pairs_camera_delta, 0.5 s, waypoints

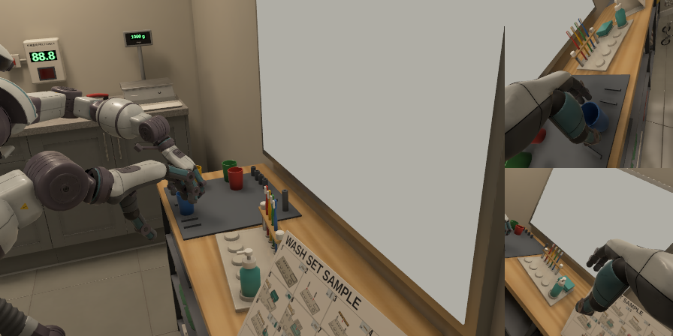R -168 90 941, 39 70 60, 64 -68 36, 85, tips 21 5 153, 33 111 155, 9 111 154. L -242 89 1675, 6 93 37, -89 -12 44, 78, tips 21 -9 153, 34 -107 155, 9 -107 154. Base. Camera 762, -5 -93 -36

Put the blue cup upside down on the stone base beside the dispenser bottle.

R: position x=+0 y=+0 z=+0 grip=-2 thumb thumb_x=+0 thumb_y=+1 thumb_z=+0 index index_x=+0 index_y=-1 index_z=+0 middle middle_x=+1 middle_y=+0 middle_z=+0 | L: position x=+0 y=+6 z=+3 rotation rx=+0.0 ry=+0.0 rz=+0.0 grip=-7 thumb thumb_x=+0 thumb_y=-5 thumb_z=+0 index index_x=+0 index_y=+4 index_z=+0 middle middle_x=+0 middle_y=+5 middle_z=+0 | base forward=+0 left=+0 turn_left=+0.0
